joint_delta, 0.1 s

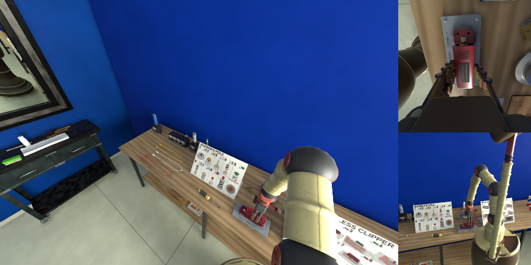R joints 35 13 48 100 1 19 -81, 392 -249 71, -1 1 -100, 71 -70 -1, 49. Torso joints 306. Base. Camera 63 174 1014, 80 -13 -59, -16 -99 0

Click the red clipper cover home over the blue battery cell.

R499503502498498497502491 B500500500
